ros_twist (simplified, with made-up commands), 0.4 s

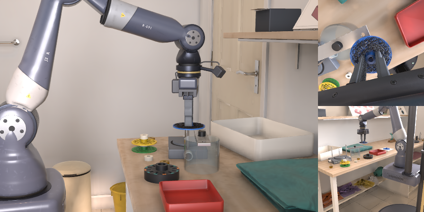R 513 -12 161, 0 0 -100, -36 -93 0, 21. Camera 162 -1097 391, 24 96 -16, 97 -24 0

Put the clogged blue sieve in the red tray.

twist: {linear: {x: -0.065, y: -0.220, z: -0.077}, angular: {x: 0.01, y: 0.00, z: -0.07}}
gripper: {position: 0.011}
